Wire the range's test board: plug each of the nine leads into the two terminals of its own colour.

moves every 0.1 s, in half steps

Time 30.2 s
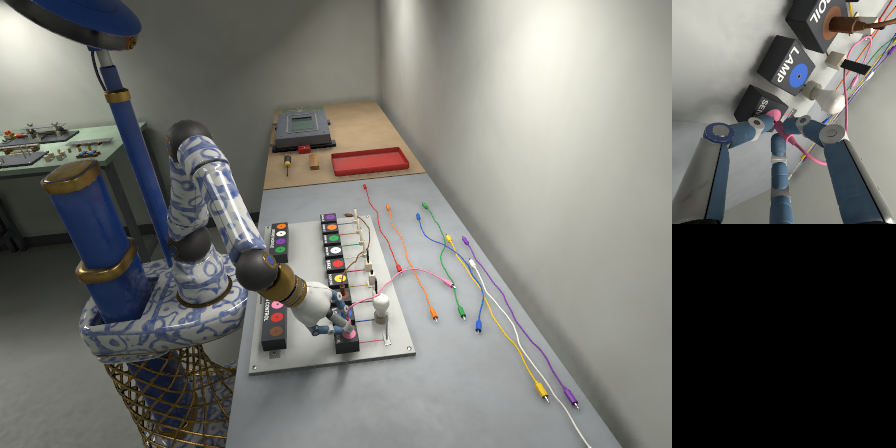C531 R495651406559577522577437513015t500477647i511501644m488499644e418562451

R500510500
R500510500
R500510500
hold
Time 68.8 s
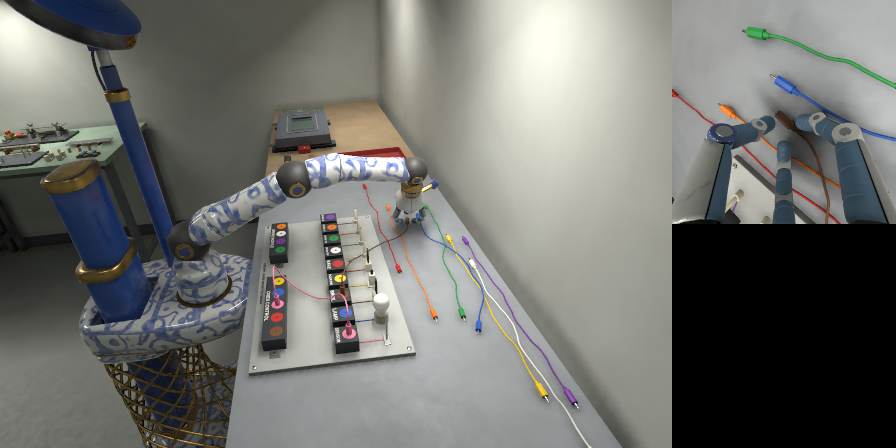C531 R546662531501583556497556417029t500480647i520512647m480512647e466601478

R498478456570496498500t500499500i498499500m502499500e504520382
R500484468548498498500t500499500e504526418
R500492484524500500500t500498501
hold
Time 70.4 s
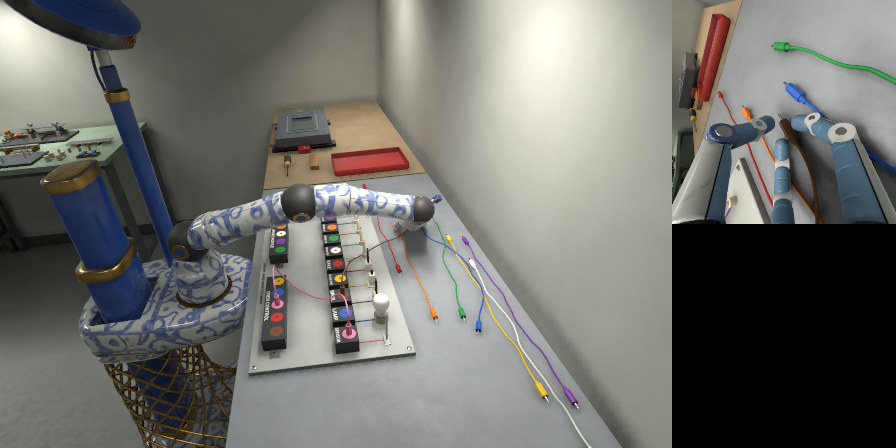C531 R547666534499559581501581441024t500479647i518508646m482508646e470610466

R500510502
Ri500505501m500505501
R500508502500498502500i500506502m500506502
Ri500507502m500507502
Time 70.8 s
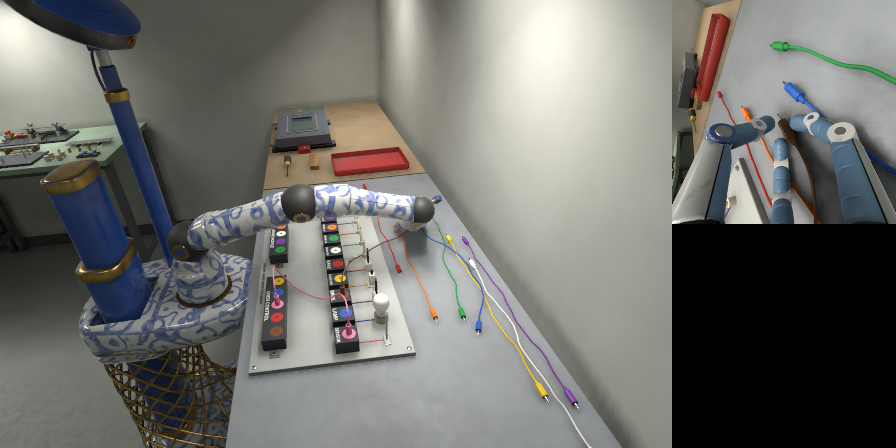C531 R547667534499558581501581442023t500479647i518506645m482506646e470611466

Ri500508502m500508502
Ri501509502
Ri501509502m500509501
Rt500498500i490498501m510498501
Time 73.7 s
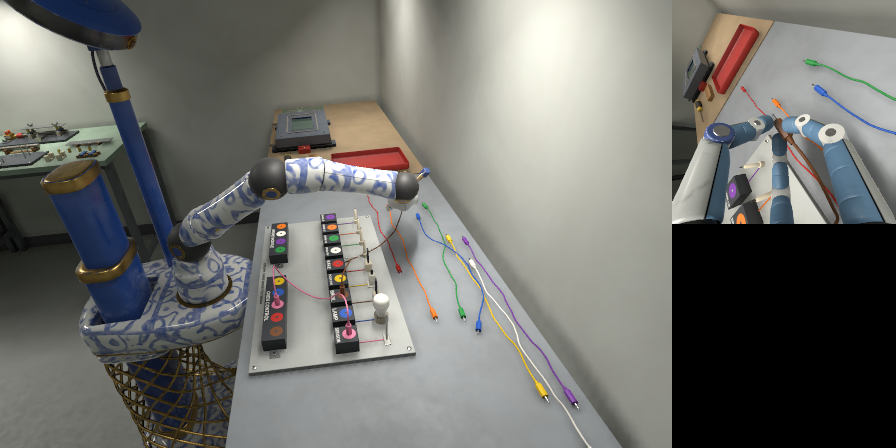C531 R538639523509557582520580443014t500478647i511500644m489500644e456588457

R448396436502492460500
R444400430498492458500e402426458
R442406426494492456500
R438412420492492454500
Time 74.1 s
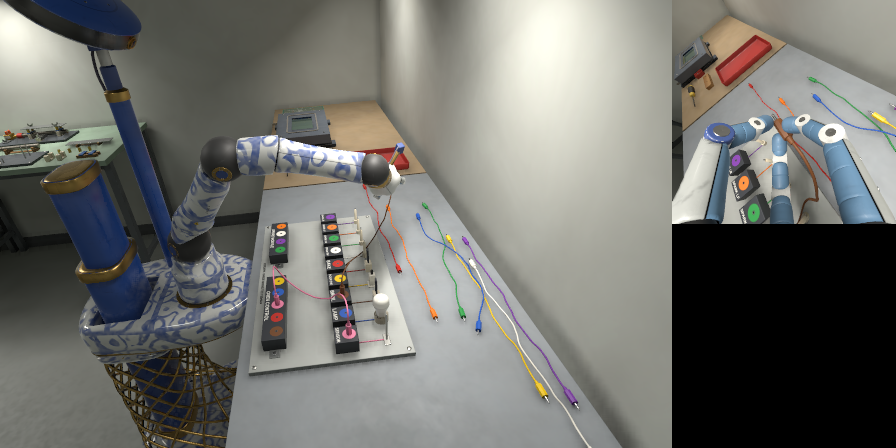C531 R527619507524553581546567442014t500478647i511500644m489500644e435572449

R436418416490492452500
R434424412486492452500
R430430408480490452500
R428436406478490452500
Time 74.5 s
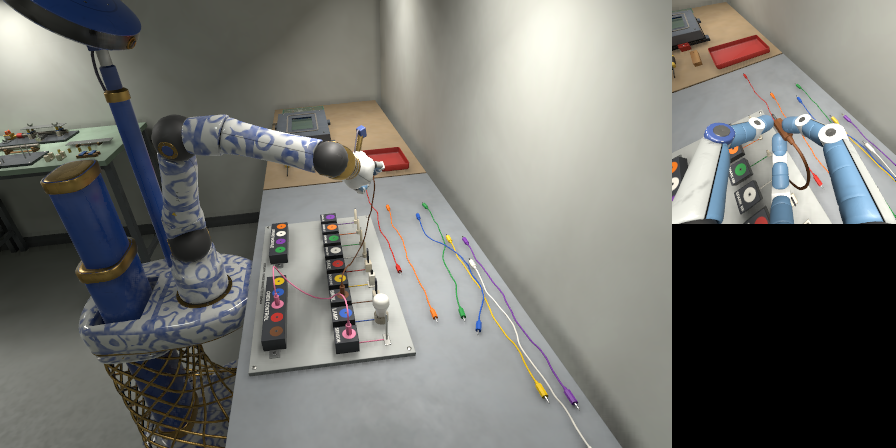C531 R515605491537551578566544439014t500478647i511500644m489500644e412560452

R428440404476490452500
R428442404472490454500
R426442404466488456500
R426444402464488458500
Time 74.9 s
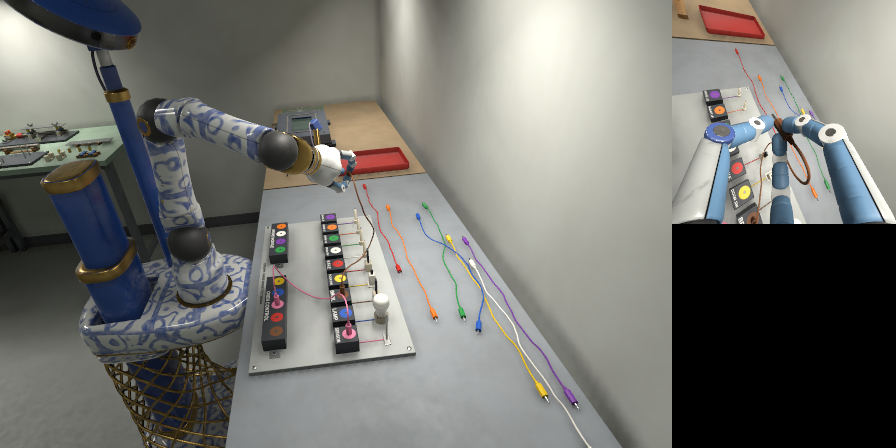C531 R498592469551552568580501440014t500478647i511500644m489500644e398554469

R426446402462486460500
R424446400460486462500
R424448400458486466500
R424452400456486470500
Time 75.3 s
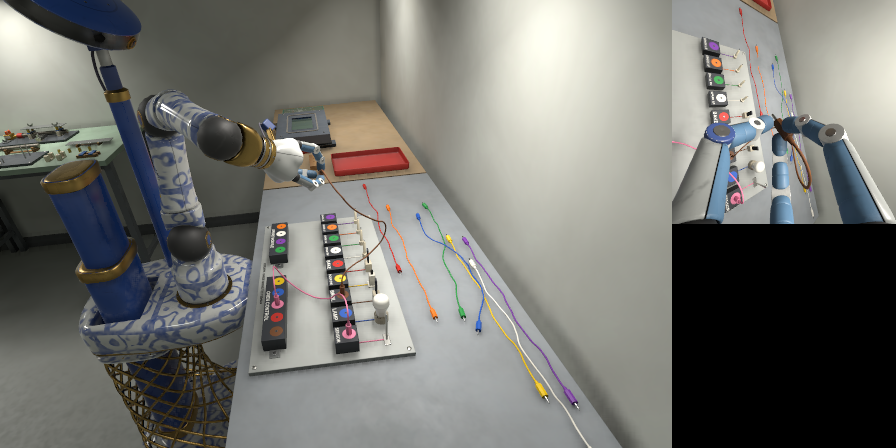C531 R483581448560556557580463452014t500478647i511500644m489500644e396554477

R424456396454484474500
R422462396454484476500
R422472396454484480500
R424494400454484484500
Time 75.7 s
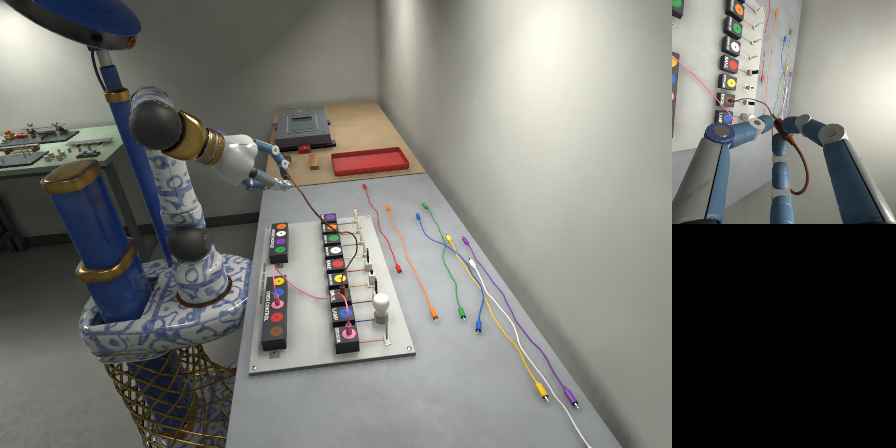C531 R467575426565562544575438477014t500478647i511500644m489500644e394554472

R428522404456482488500
R440558420458482492500
R454592442460484494500
R472616468462482498500
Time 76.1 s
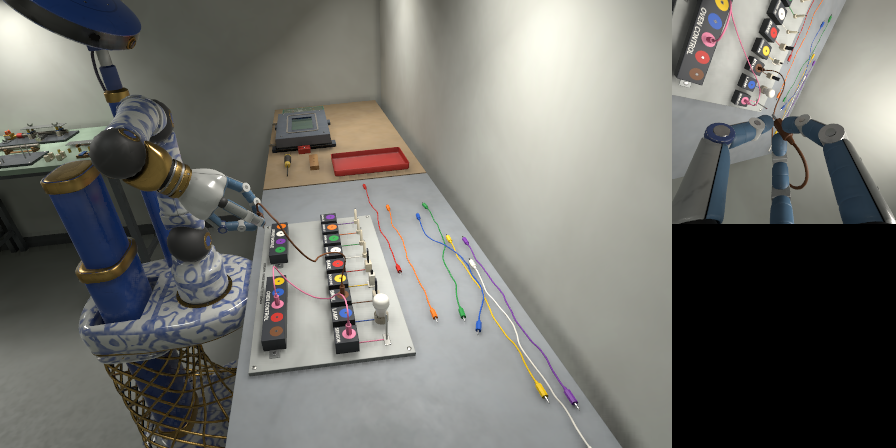C531 R457586412565568534571430502014t500478647i511500644m489500644e393554469

R484628486462482502500
R492632496464482504500
R494632500468484504500
R496632500476488504500
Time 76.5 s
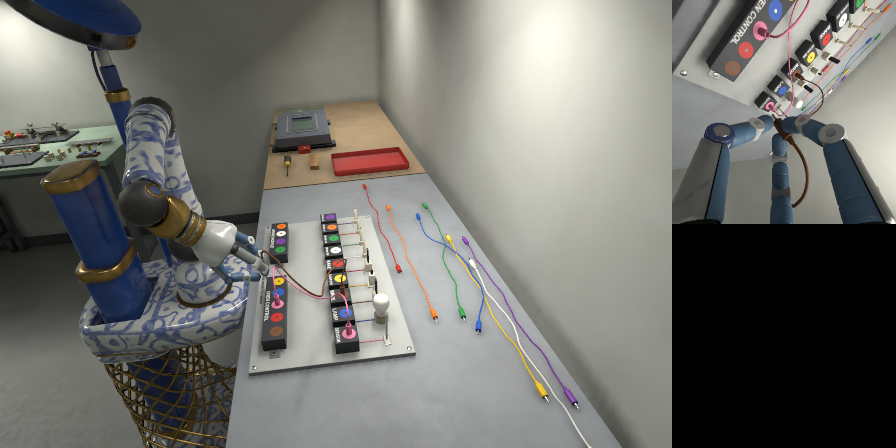C531 R454617410561575524569434530014t500478647i511500644m489500644e393554472

R496628500486492504500
R496618502
R498604500
R500580500
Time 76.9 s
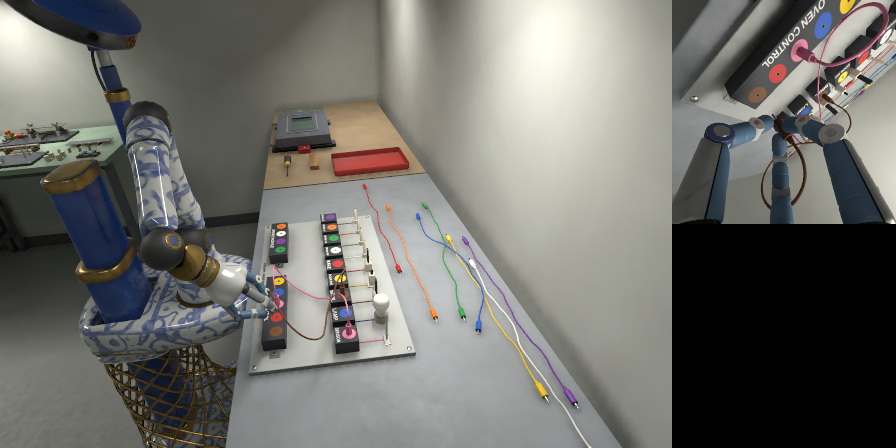C531 R454639410560576523569436534014t500478647i511500644m489500644e393554465

R498556502498500502500
R498528502
R500508500
hold
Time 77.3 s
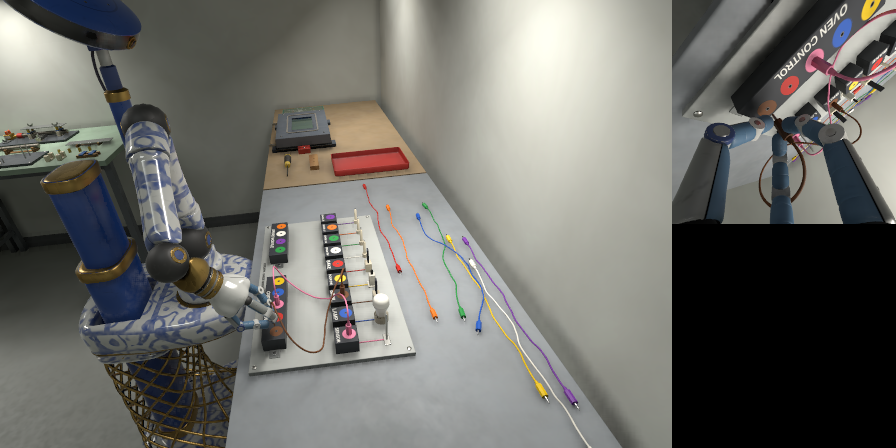C531 R454647410560577522569436535014t500478647i511500644m489500644e393555461

hold
hold
hold
hold
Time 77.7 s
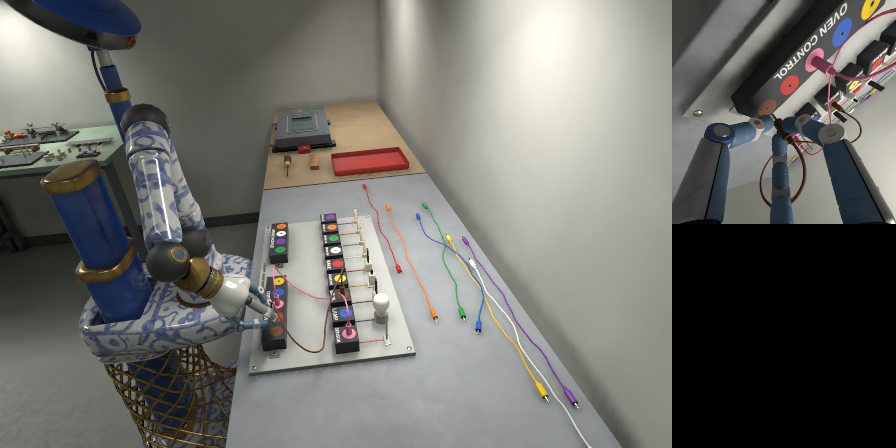C531 R454647410560577522569437535014t500478647i511500644m489500644e393555461

R502498500
hold
hold
hold
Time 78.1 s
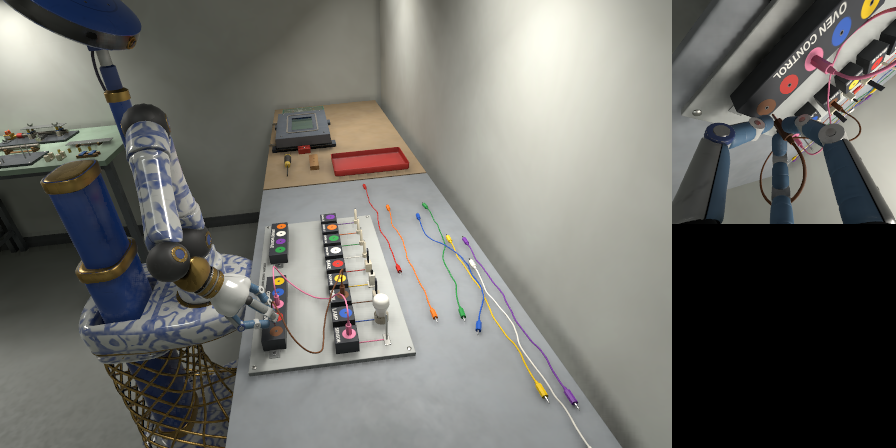C531 R454647410560577522569437535014t500478647i511500644m489500644e393555461

hold
hold
hold
hold
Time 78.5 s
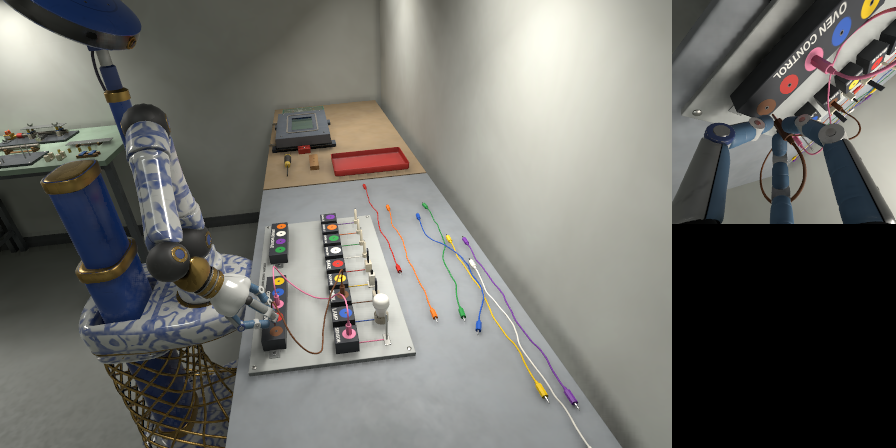C531 R454647410560577522569437535014t500478647i511500644m489500644e393555461

hold
hold
hold
hold
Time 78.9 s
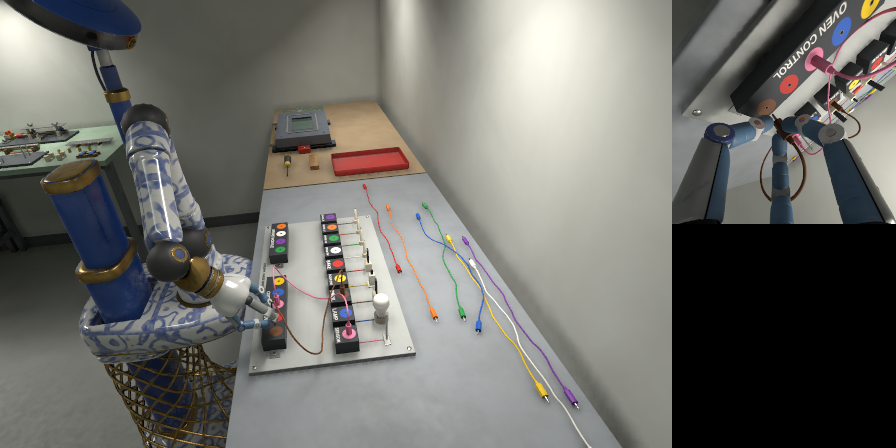C531 R454647410560577522569437535014t500478647i511500644m489500644e393555461

hold
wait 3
R498506498
R498512498500502500500
R500514498
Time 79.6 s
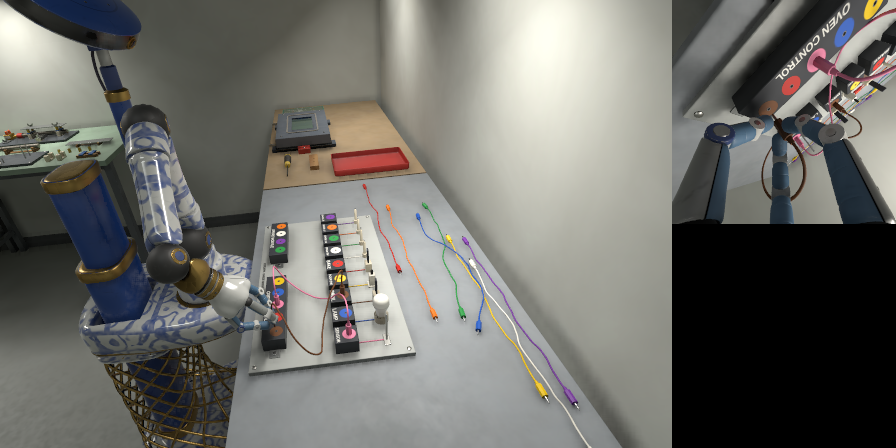C531 R454648409560577522569437534014t500478647i511500644m489500644e393555460

R500514500
R500514500
R500512500
R500510500
